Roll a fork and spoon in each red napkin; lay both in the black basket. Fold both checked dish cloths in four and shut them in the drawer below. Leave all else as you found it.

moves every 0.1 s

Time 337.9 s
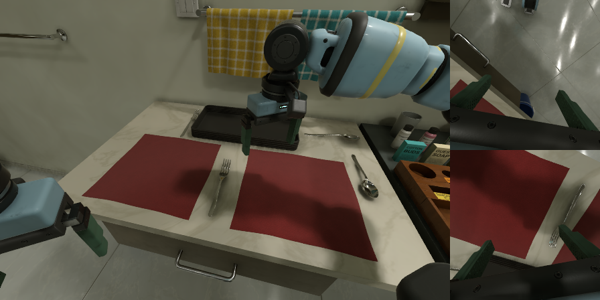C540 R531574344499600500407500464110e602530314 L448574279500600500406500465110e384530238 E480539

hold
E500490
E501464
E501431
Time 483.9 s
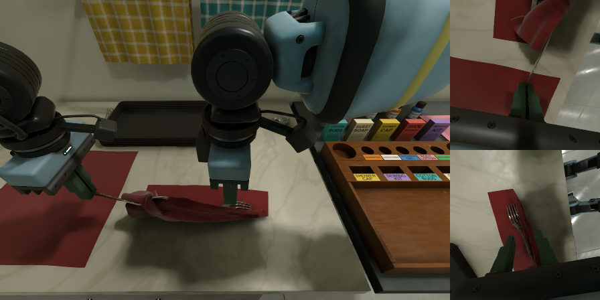C546 R506574300502600500495500400030e584514292 L442581302498600499497499400002e378522263 E500545

R469492497e470494502
R470493498e471495501
R472497498500499500500
R475501499500499500497
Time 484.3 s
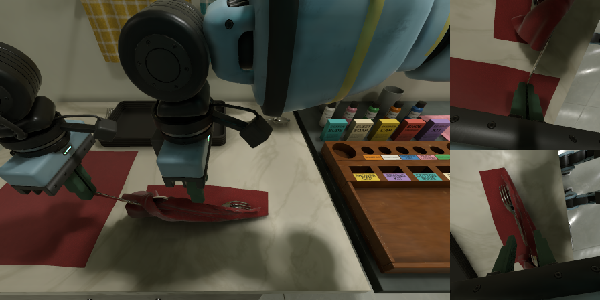C546 R493572299502600500496500400027e571512293 L442581302498600500496499400002e378522263 E500545

R476503499
R476503499500499501500
R476503499
R477503499
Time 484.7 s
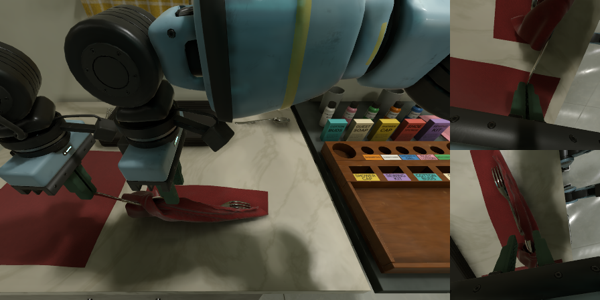C546 R483574298501600500496500400027e561514293 L442581302498600500496499400002e378522263 E500545

R486501499
hold
hold
hold
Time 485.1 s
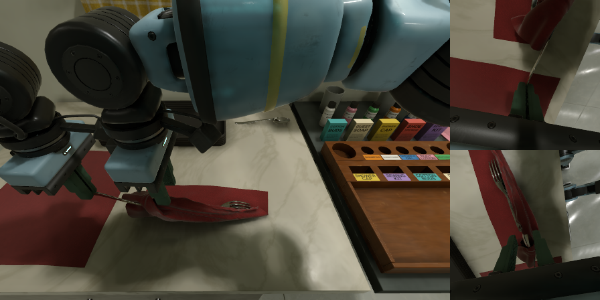C546 R481574298501600500496500400027e557515293 L442581302498600500496499400002e377522263 E500545

hold
hold
hold
hold
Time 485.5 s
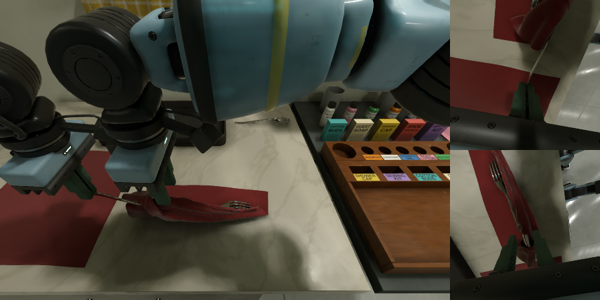C546 R481574298501600500496500400027e557515293 L442581302498600500496499400002e378522263 E500545

hold
hold
hold
hold
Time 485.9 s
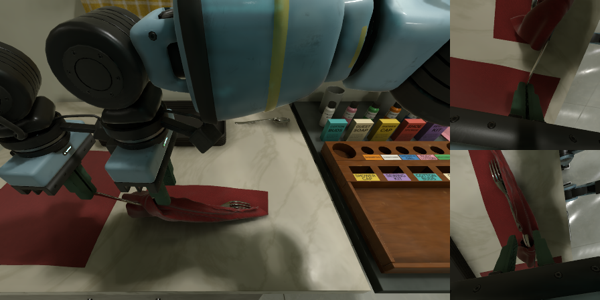C546 R481574298501600500496500400027e557515293 L442581302498600500496499400002e378522263 E500545

hold
hold
hold
R499501500500499500495
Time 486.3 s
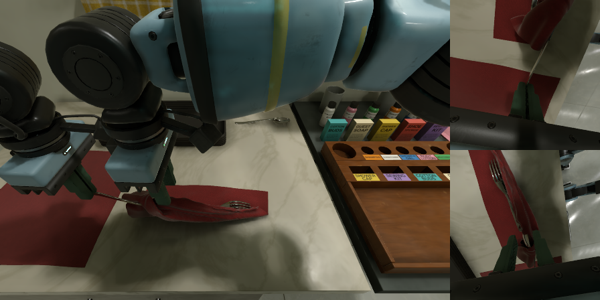C546 R481574298501600500497500400027e557515293 L442581302498600500496499400002e378522263 E500545

R493503502
R489506503e487500498
R492508502e491501499
R497508500
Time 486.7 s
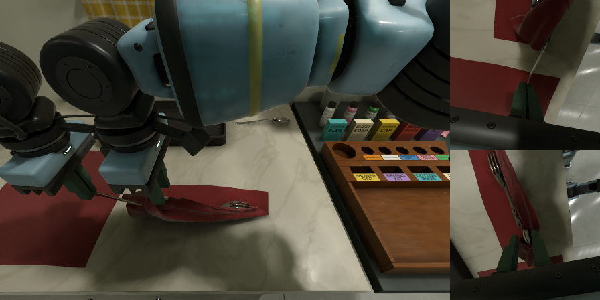C546 R478576299501600500497500400022e554516293 L442582302498600500496500400002e378522263 E500545

R500509500
R500509500500500500497
R500509500
R500508500 L500499500
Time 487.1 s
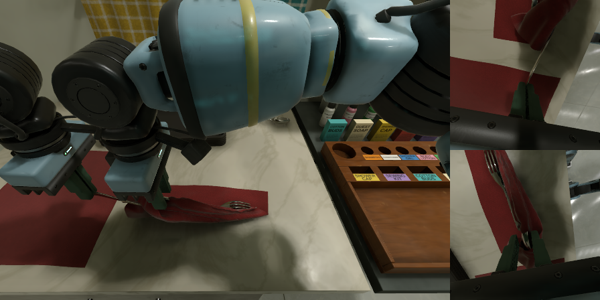C546 R478580299501600500497500400022e554518294 L442582302497600500497499400002e378522263 E500545

R500505500
hold
hold
hold
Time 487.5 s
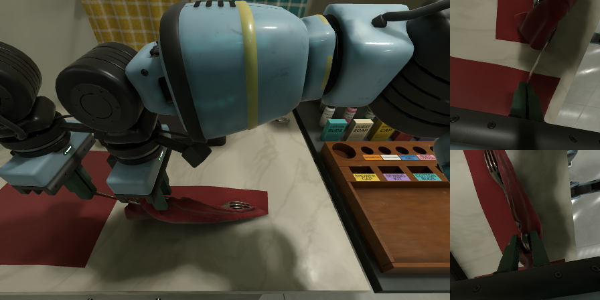C546 R477581299501600500497500400019e554518294 L442581302497600500497500400002e378522263 E500545

hold
hold
hold
R500500500500500500497
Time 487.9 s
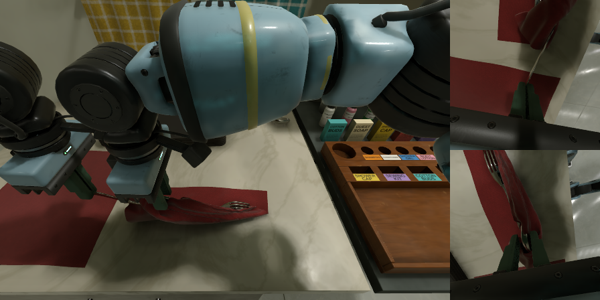C546 R477581299501600500497500400019e554518294 L442581302498600500497500400002e378522263 E500545

hold
R500500500500500500493
hold
R500500500500500500496
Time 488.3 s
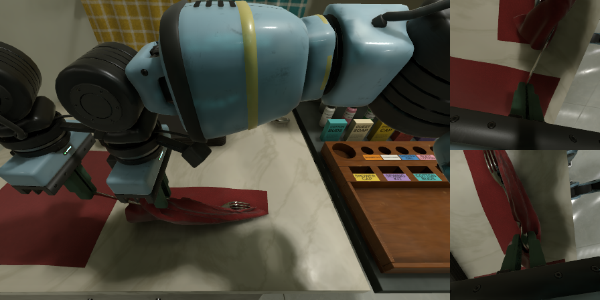C546 R477581299501600500497500400012e554518294 L442581302498600499497499400002e378522263 E500545

hold
R500500500500500500500
R500500500500500500496
R500501500500500500496
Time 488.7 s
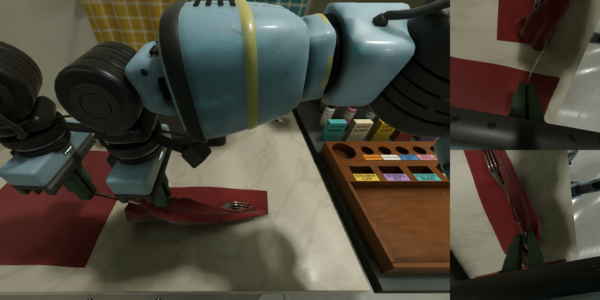C546 R477581299501600501497501400010e554518294 L442581302497600499497499400002e378522263 E500545

R500501499
hold
R500500499499499500497
R500500500499499500496
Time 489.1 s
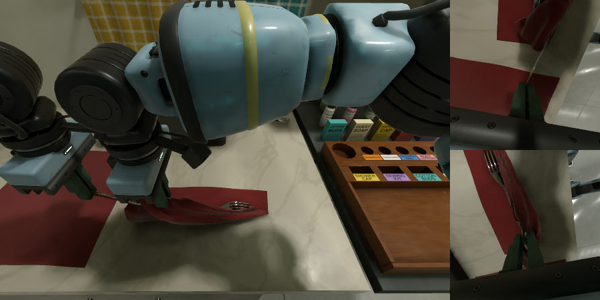C546 R478581299501600501497501400009e554518294 L442581302497600499496499400003e378522263 E500545

hold
hold
hold
hold
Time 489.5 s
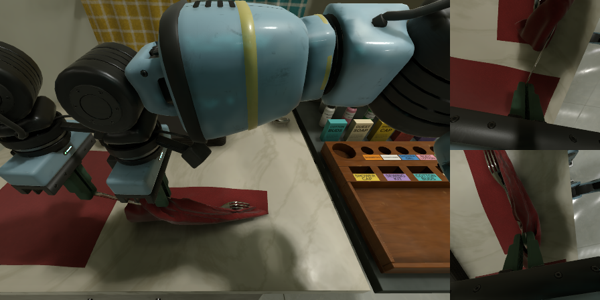C546 R478581299502600501497501400008e554518294 L442581302497600499497499400003e378522263 E500545

hold
L500500501501500500521
hold
hold
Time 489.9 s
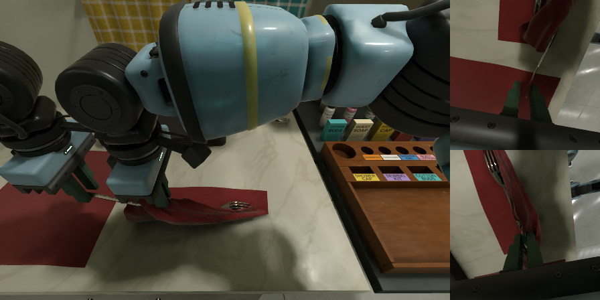C546 R477581299501600500497500400008e554518294 L442581302497600500497499400023e378522263 E500545

R500500500500500500497
hold
hold
hold
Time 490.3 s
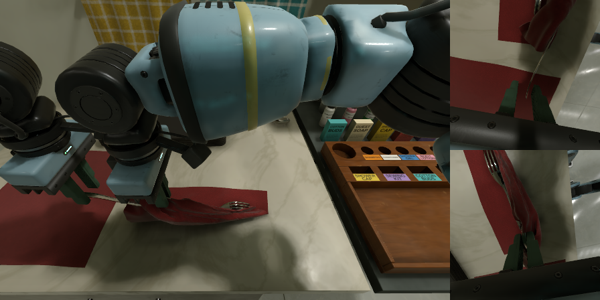C546 R477581299501600500497500400008e554518294 L442581302497600500497500400024e378522263 E500545

hold
hold
R504500500 L494499500500500500503
R507501500 L487498500500500500506
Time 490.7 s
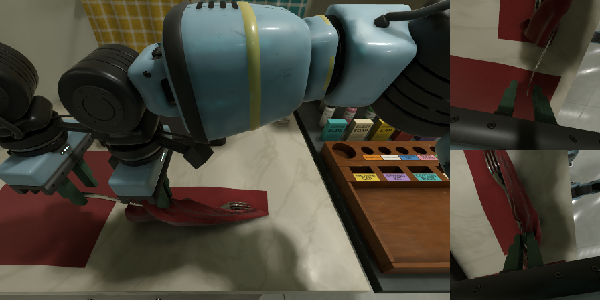C546 R479581299502600500497500400008e554518294 L440581302497600500497500400030e377522262 E500545

R508502501 L484497500
R509502501 L487497501
R515500500 L499502506
R521499500e520496501 L512507512500499500500
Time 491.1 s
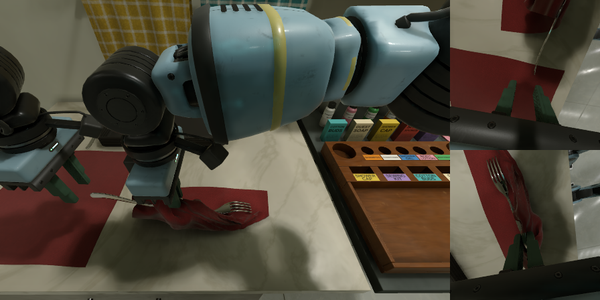C546 R484582299501600500497500400008e559519295 L438581304498600500497500400030e375524260 E500545

R524498501e523494500 L518510515499498500500
R524497500 L518510515500498500503
R524497500 L518510515
R523498500 L516509514500499500500
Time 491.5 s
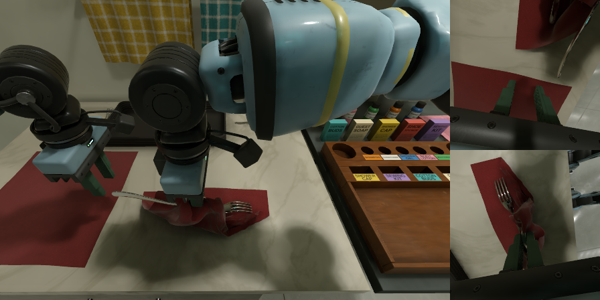C546 R494581299501600500497500400008e569517295 L446586311498600499499499400033e382523268 E500545

R514499500 L510505509
L504502503
hold
hold
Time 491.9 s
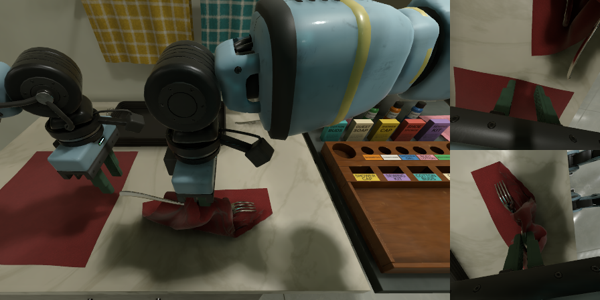C546 R497581299501600500497500400008e573517295 L447587312498600499500499400033e384523271 E500545

hold
hold
hold
hold
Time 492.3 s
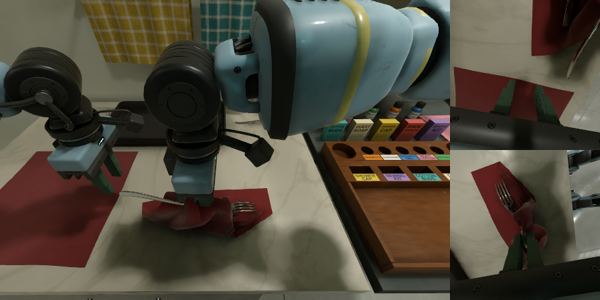C546 R497581299502600500497500400008e573517295 L447587312498600499500499400033e384523271 E500545

hold
hold
hold
hold
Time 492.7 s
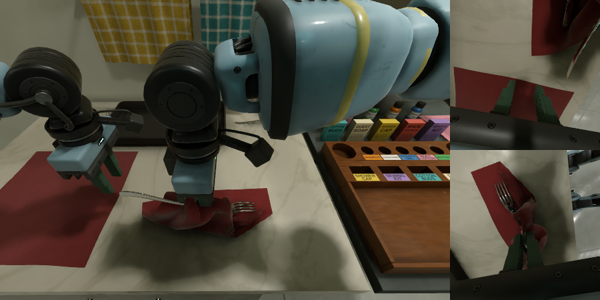C546 R497581299502600500497500400008e573517295 L447587312498600499500499400033e384523271 E500545

hold
hold
hold
hold
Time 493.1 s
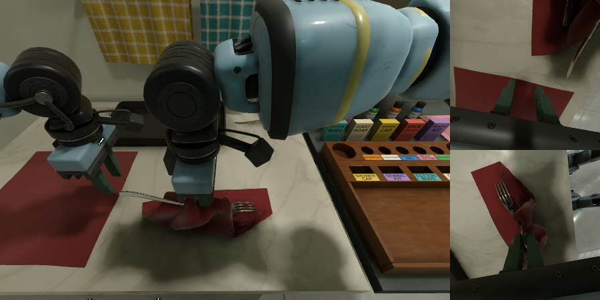C546 R497581299502600500497500400008e573517295 L447587312498600499500499400033e384523271 E500545

hold
hold
hold
hold
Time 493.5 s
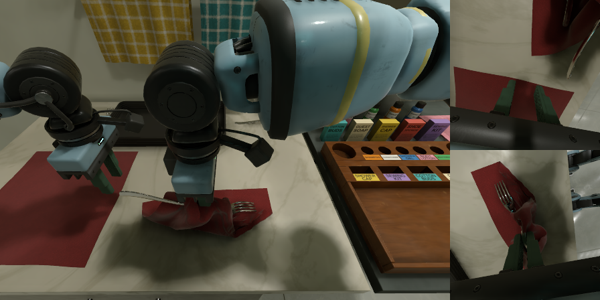C546 R497581299502600500497500400008e573517295 L447587312498600499500499400033e384523271 E500545

hold
hold
hold
hold
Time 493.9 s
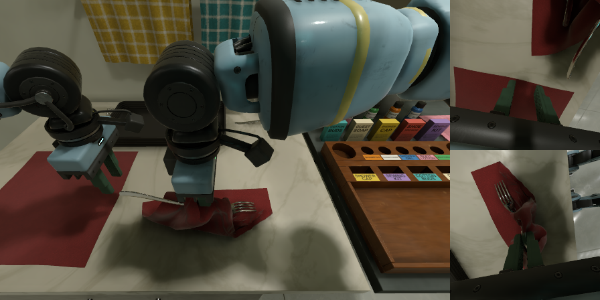C546 R497581299502600500497500400008e573517295 L447587312498600499500499400033e384523271 E500545

hold
hold
hold
hold
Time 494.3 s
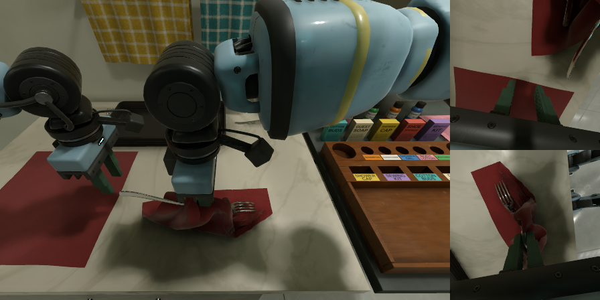C546 R497581299502600500497500400008e573517295 L447587312498600499500499400033e384523271 E500545

hold
hold
hold
hold
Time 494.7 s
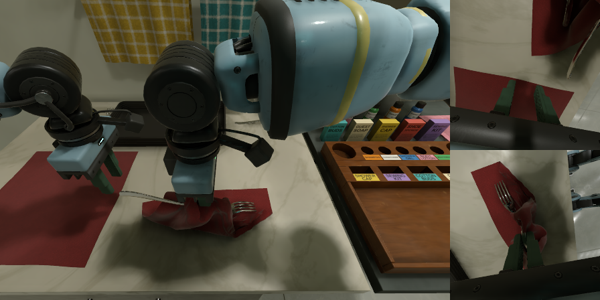C546 R497581299502600500497500400008e573517295 L447587312498600499500499400033e384523271 E500545

hold
hold
hold
hold
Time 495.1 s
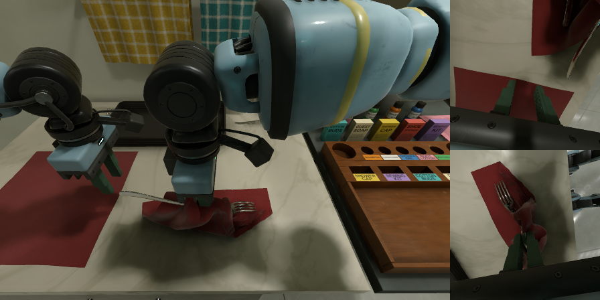C546 R497581299502600500497500400008e573517295 L447587312498600499500499400033e384523271 E500545

hold
hold
hold
hold
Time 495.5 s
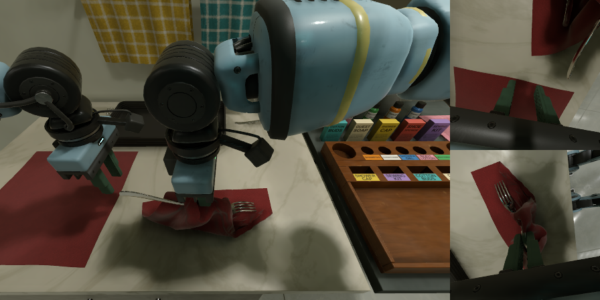C546 R497581299502600500497500400008e573517295 L447587312498600499500499400033e384523271 E500545

hold
hold
hold
hold
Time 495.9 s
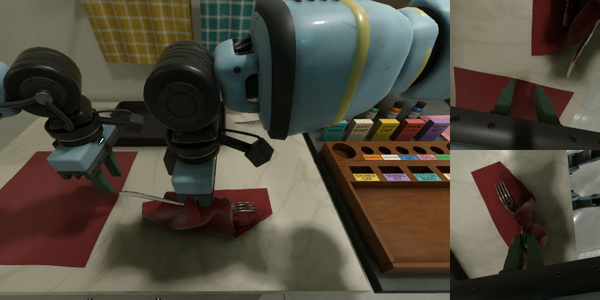C546 R497581299502600500497500400008e573517295 L447587312498600499500499400033e384523271 E500545

hold
hold
hold
hold
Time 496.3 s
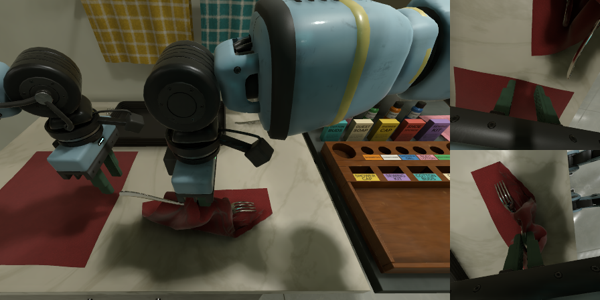C546 R497581299502600500497500400008e573517295 L447587312498600499500499400033e384523271 E500545

hold
R506506500 L504504498500500500495
R512511499 L509507496
R515514499 L512508495500500500495
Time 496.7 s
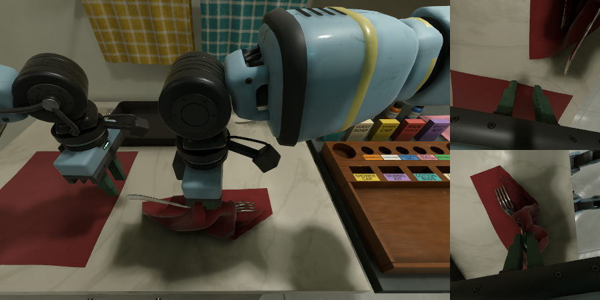C546 R500584299501600500497500400008e575518295 L450588311498600499500499400023e385524272 E500545

R515514499 L512507495
R514514499e513502499 L511508494500500500495
R513513499e512502499 L511509494
R510508499 L514513495500500500495
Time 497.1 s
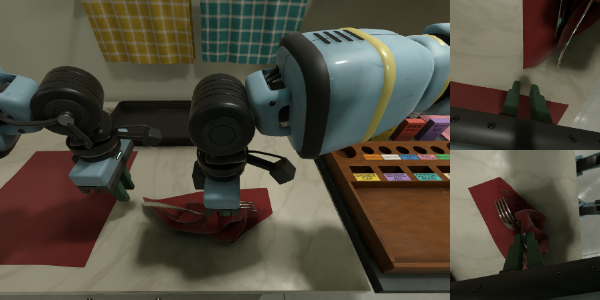C546 R506589299501600500497500400008e581520295 L455592309498600499500499400013e388524275 E500545

R506504499 L517517496
R505502499 L517519496500500500496e513502512
R504501499 L515517497
L509510498
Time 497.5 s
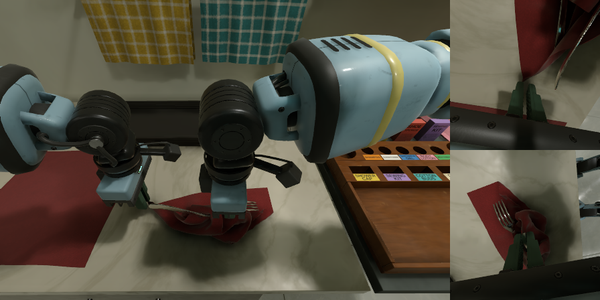C546 R508590298501600500497500400008e583520295 L462600307497600499500499400007e393526280 E500545

hold
R500500500 L500501500
L500500500
hold
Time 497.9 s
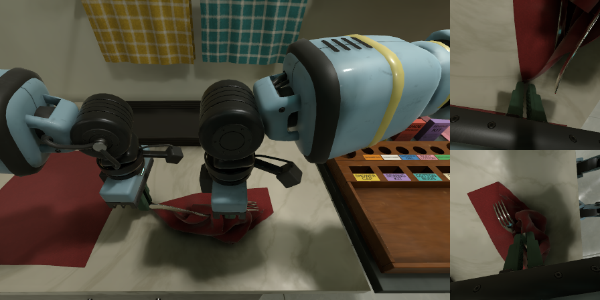C546 R508590298502600500497500400008e583520295 L462600307498600499500499400007e393526281 E500545

hold
hold
hold
L514501501
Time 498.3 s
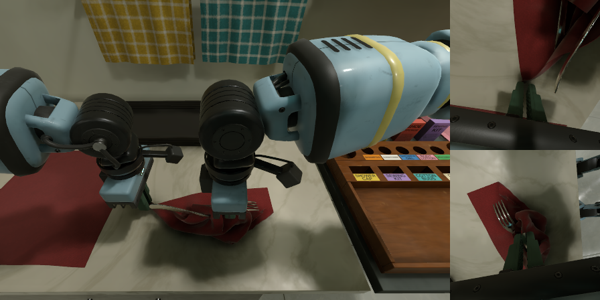C546 R508590298502600500497500400008e583520295 L463600307498600499500499400007e394526281 E500545

L527503501
L522506500
L508508500
L501509500
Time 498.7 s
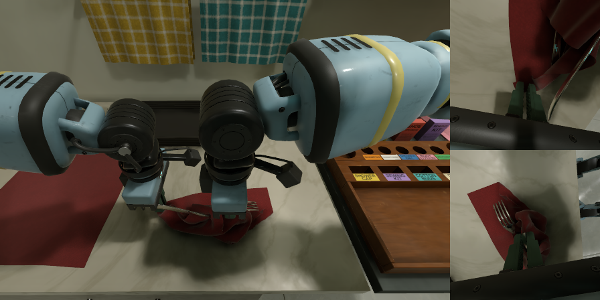C546 R508590298502600500497500400008e583520295 L470603307497600499500499400007e400527285 E500545

L500509500
hold
L500503500
hold
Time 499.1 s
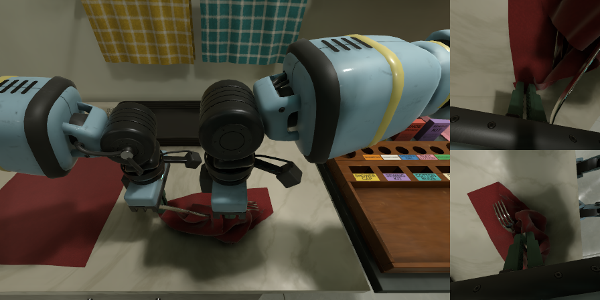C546 R508590298502600500497500400008e583520295 L470604308498600500500500400007e400528286 E500545

hold
hold
hold
L500504500
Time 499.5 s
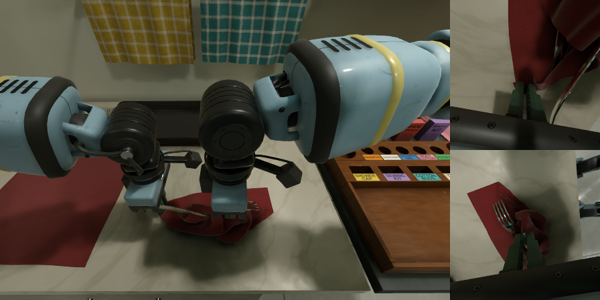C546 R508590298502600500497500400008e583520295 L470604308498600500500500400007e400528286 E500545

L500505500
hold
hold
hold
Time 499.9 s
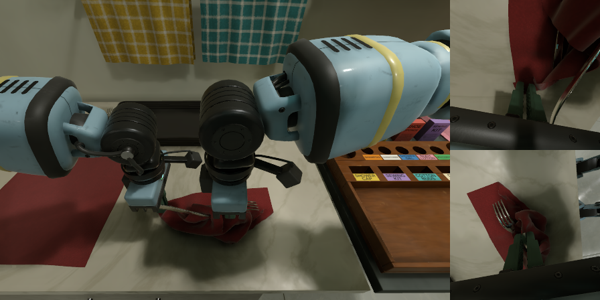C546 R508590298502600500497500400008e583520295 L470604308498600500500500400007e400528286 E500545

hold
hold
hold
hold
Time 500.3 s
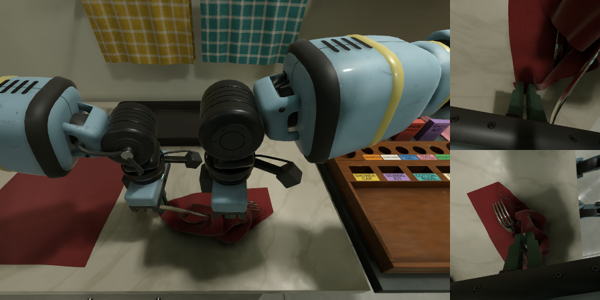C546 R508590298502600500497500400008e583520295 L470604308498600500500500400007e400528286 E500545

hold
R501499501
R502498501
R503496500
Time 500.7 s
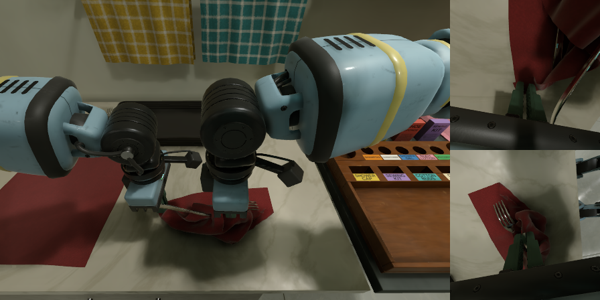C546 R508590298502600500497500400008e583520295 L470604308498600500500500400007e400528286 E500545

R504496500
R505496500
R504496500
R504496500
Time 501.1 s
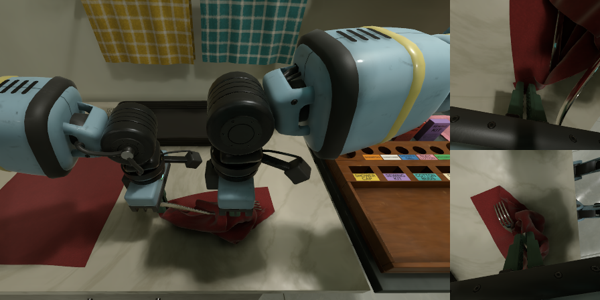C546 R510588298501600500497500400008e585519294 L470604308498600500500500400007e400528286 E500545

R504497500 L499505499
R504496501
R504496501
R504496500
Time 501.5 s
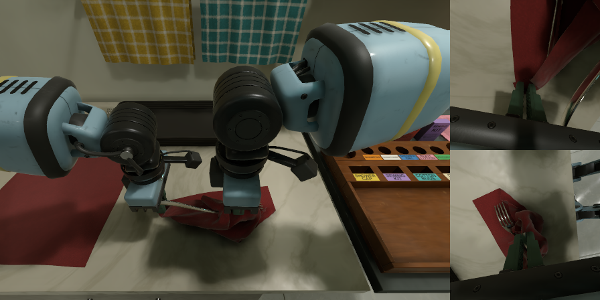C546 R512586298501600500497500400008e587519294 L470604308498600500500500400007e400528286 E500545

R504496500
R505495500
R505496500
R505496500
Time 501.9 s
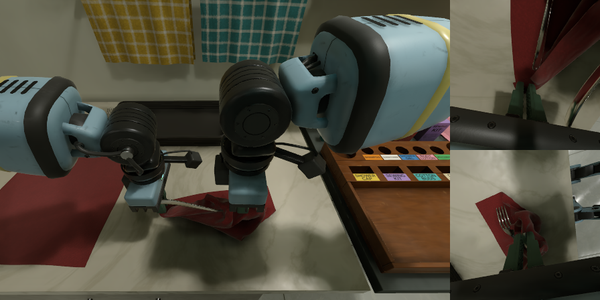C546 R514585298501600500497500400008e589518293 L470604308498600500500500400007e400528286 E500545

R504495500
R504495500
R504496500
R504496500500500500497
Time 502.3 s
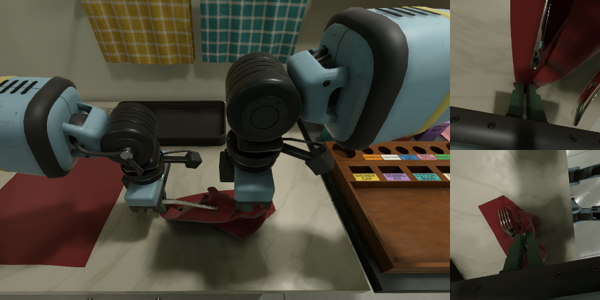C546 R516583298502600500497500400008e591517292 L470604308498600500500500400007e400528286 E500545

R504496500
R504496500
R504496500
R504496500
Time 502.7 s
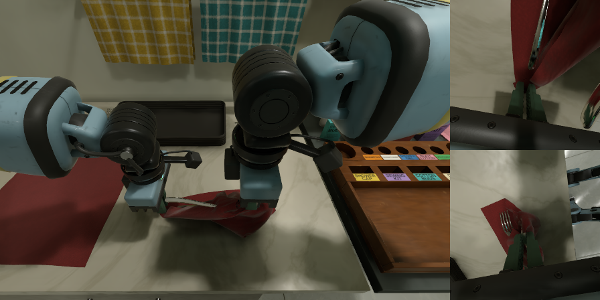C546 R517581298501600501497501400008e593517291 L470604308498600500500500400007e400528286 E500545

R504496500
R504496500
R505496500
R505496500
